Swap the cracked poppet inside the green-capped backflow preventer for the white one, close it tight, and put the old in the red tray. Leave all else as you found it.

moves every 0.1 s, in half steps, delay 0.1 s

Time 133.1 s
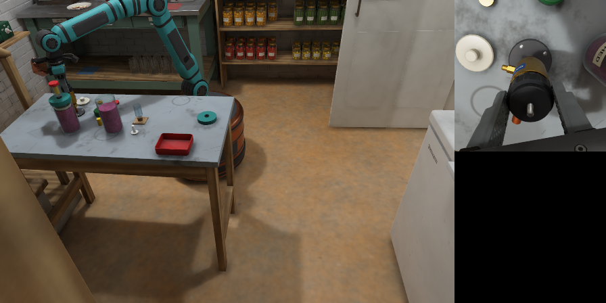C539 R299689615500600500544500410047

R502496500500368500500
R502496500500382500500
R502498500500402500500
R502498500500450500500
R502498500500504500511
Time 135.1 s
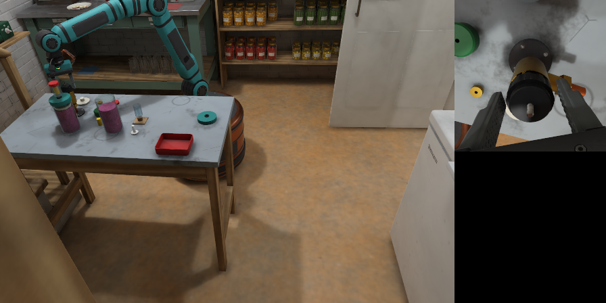C539 R299689615500600500405500470058

R502496500500614500500
R503496503500586500481
R501498502500534500500
R501498502500480500500
R501496502500428500500
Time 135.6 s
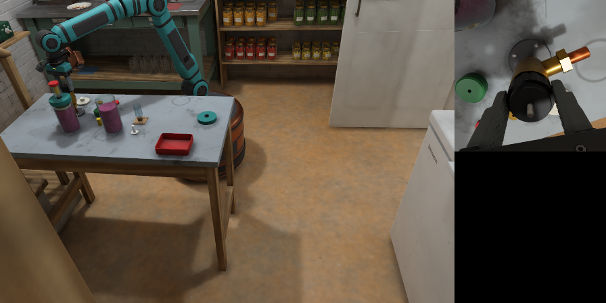C539 R299689615500600500406500533047

R503496503500392500500
R503496503500374500500
R504496501500368500504
R502496500500368500500
R502496500500368500500
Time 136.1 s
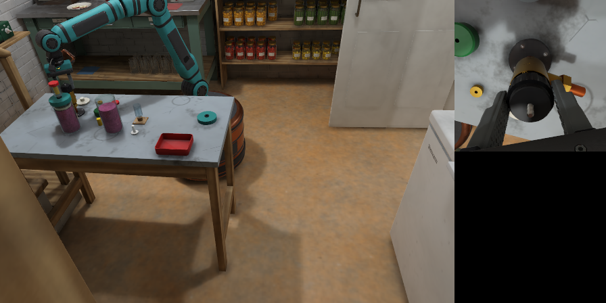C539 R299689615500600500413500451047

R501496502500366500500
R501496502500366500500
R501496502500366500500
R502496500500368498500
R502496500500368498500
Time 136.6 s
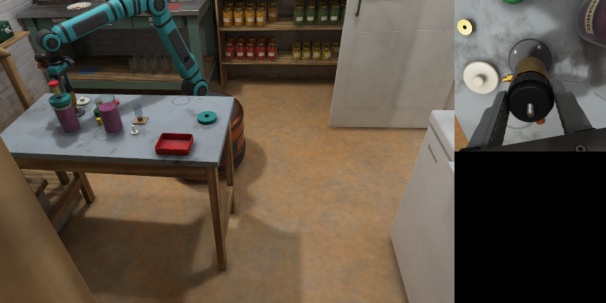C539 R299689615500600500497500400047

R502496500500368500500
R502494500500368500500
R501494502498368500500
R501494502498374500500
R501494502498394500500
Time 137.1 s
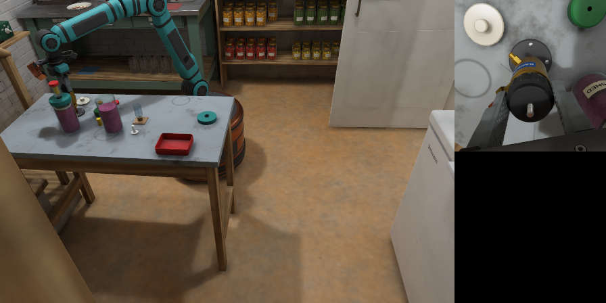C539 R299688615500600501583500444047

R504492501500420500500
R504494501500454500500
hold
R501496502
hold
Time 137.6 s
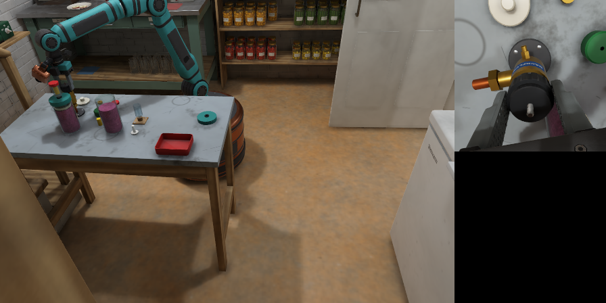C539 R299688615500600500599500487047

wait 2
R501480502
R500464500
R493446496
R476446486500502500500
R444468466500504500500
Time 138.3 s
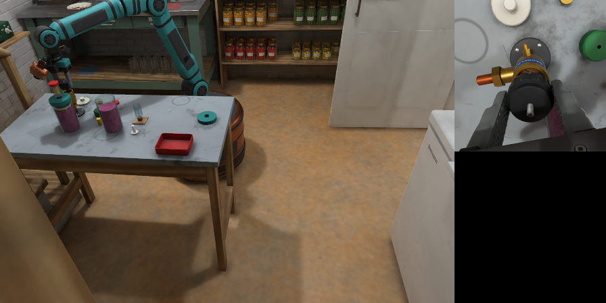C539 R299683615500600500599500487047

R415504449500506500500
R401552440500508500500
R403588442500508500500
R422618455500508502500
R442634468500508502500
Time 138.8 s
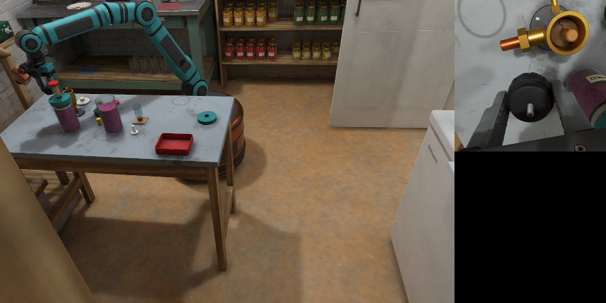C539 R282687604501600501598499482047

R465634482500508502500
R482622490
R495594497
R500562500
R501532502
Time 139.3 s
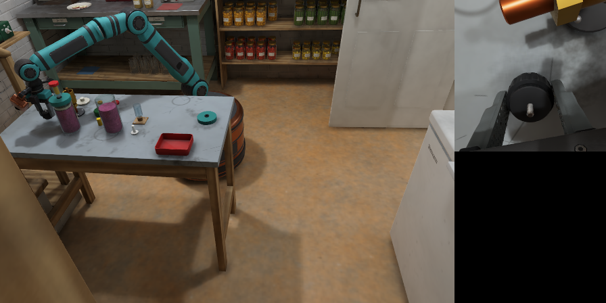C539 R273715599500600501598500478047

hold
hold
hold
R502498500500502500517
hold
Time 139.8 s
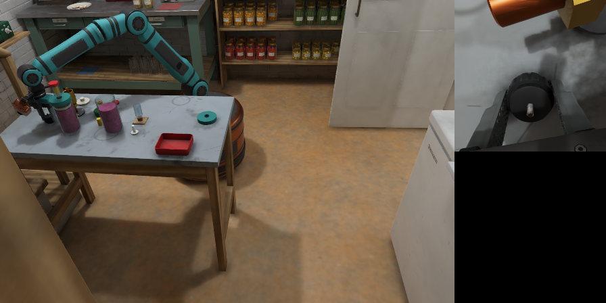C539 R273719599500600501598500478047

hold
hold
R503484503
R503464503
R503432503
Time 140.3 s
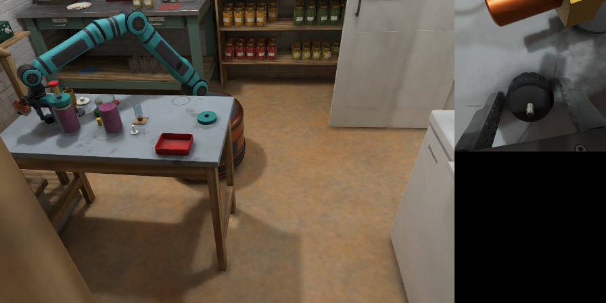C539 R273719599500600501597500477064

R503400503
R515376508
R531364517
R556368534
R577384547
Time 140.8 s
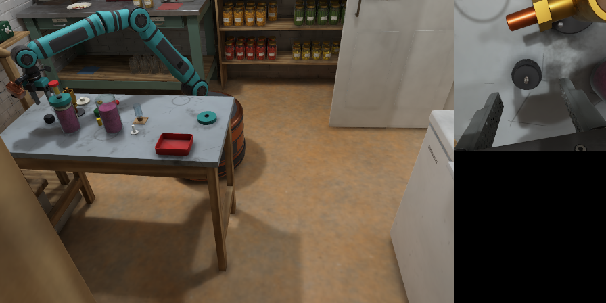C539 R276696601500600500597500477064

R595412559500500500466
R604444563
R596482557
R571518541
R540542524
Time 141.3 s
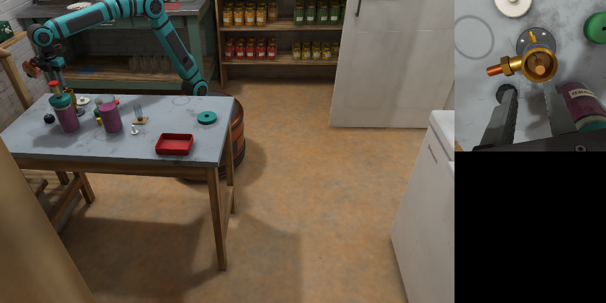C539 R296682613500600500597500477030

R518548510
R507536506
R503518503
R501504502498500500479
hold
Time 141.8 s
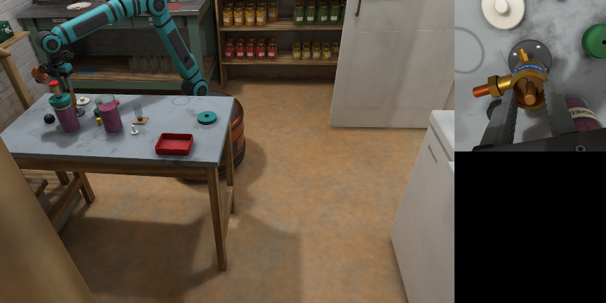C539 R299690615500600501597500477030

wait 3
R502496500500500500497
hold
hold
R501482502
R503462503
R508436502
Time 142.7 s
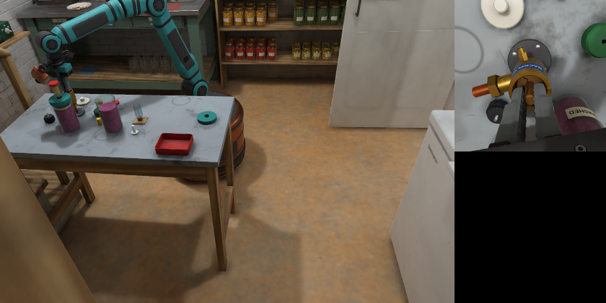C539 R299690615501600500597499477011

R520418501
R557414495
R595422487500496500500
R629440477500490500500
R645458468500486500500
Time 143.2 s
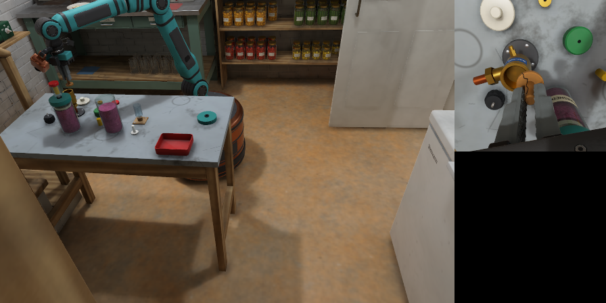C539 R307674614500600500597500478011

R651474461500482500500
R652484455500480500500
R652492449500478500500
R649498442500476498500
R646504436500476498500
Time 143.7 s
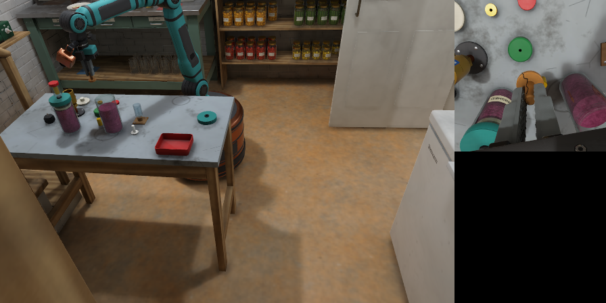C539 R340668605499600500600501491011

R643506431499476498500
R642510426498478500500
R639512422498478500500
R636516417500476498500
R633520412500476498500
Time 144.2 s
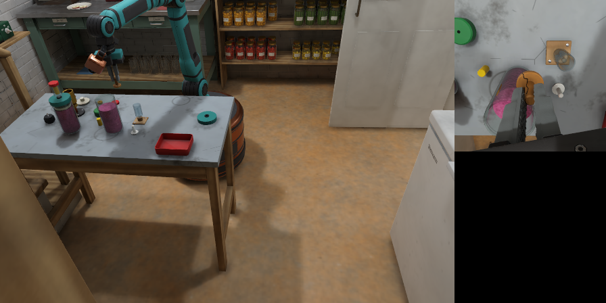C539 R371670590499600500600501509011

R629524407499476498500
R626528402498478500500
R620528399498478500500
R617534396500478498500
R611538392500476498500
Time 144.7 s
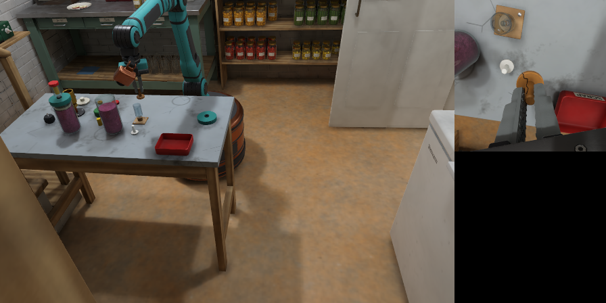C539 R399675569499600500596501527011

R606544389499476498500
R601550386498478500500
R592556386498478500500
R580568395498480500500
R564574410499482498500
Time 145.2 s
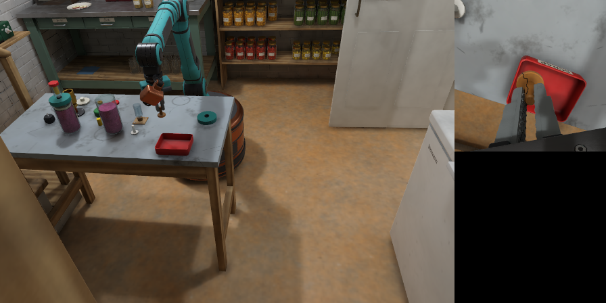C539 R423685545499600500590500543011

R541566440500486498500
R520552466
R507530487498496500500
hold
hold
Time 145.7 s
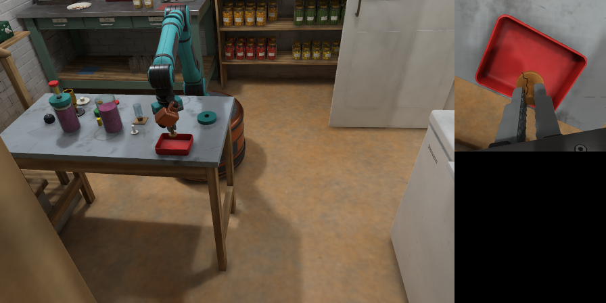C539 R432699532500600501586500552011

hold
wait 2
R498498501
R496498501
hold
hold
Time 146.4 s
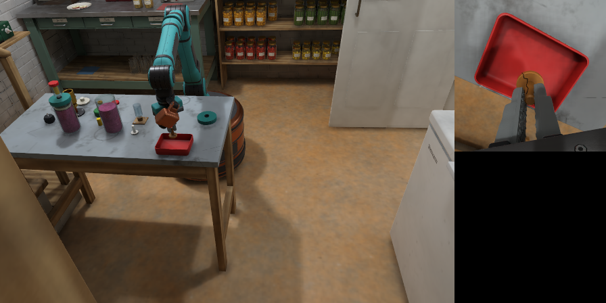C539 R432699532500600500586500552011

hold
R500516502
R500536502
R500558502
R500566502
R500560502
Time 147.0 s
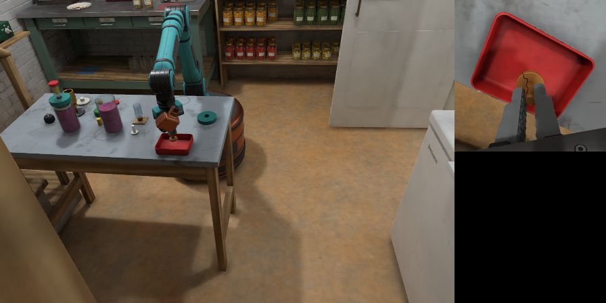C539 R432705532500600500586500552011

R500544502
R500522502
R500508502
hold
hold
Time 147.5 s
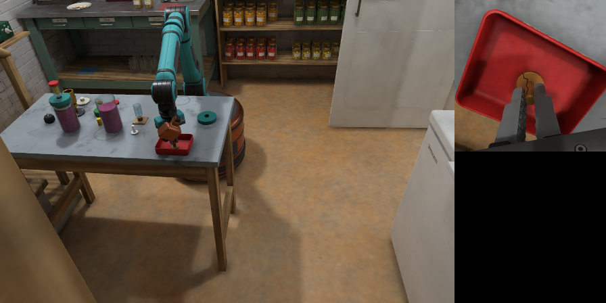C539 R431714532500600500586500552011

R500498502500500500519
hold
hold
hold
R500486502
R500468502
